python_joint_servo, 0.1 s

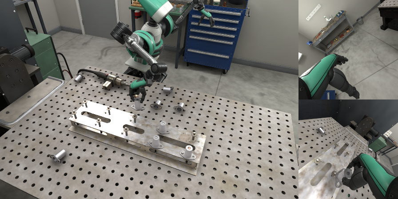R joints 15 132 -32 84 -68 105 -32, 245 -654 205, 1 -8 -100, -99 -12 0, 16, tips 15 24 124, 15 66 126, 6 45 62, -10 43 56, -22 42 51. L joints 5 62 54 120 76 -108 6, 367 469 226, 0 0 -100, -100 0 0, 96, tips 15 12 123, 21 -106 124, 4 -106 125, -13 -107 122, -28 -104 102. Torso joints 210. Base. Camera 632 -1403 916, -30 70 -64, 92 39 0
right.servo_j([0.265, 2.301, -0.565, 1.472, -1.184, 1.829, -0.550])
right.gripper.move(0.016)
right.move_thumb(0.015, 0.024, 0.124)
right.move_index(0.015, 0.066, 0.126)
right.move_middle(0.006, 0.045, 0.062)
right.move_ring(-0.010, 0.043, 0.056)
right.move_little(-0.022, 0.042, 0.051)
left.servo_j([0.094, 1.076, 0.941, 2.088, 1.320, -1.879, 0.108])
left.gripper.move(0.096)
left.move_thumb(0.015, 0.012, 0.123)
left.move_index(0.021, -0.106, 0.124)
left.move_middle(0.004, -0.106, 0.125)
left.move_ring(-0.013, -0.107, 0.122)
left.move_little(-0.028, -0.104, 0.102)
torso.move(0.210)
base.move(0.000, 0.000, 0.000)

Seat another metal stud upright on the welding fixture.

right.servo_j([0.227, 2.270, -0.583, 1.386, -1.176, 1.839, -0.507])
right.gripper.move(0.001)
right.move_thumb(0.016, 0.042, 0.119)
right.move_index(0.017, 0.048, 0.121)
right.move_middle(0.006, 0.045, 0.063)
right.move_little(-0.021, 0.042, 0.051)
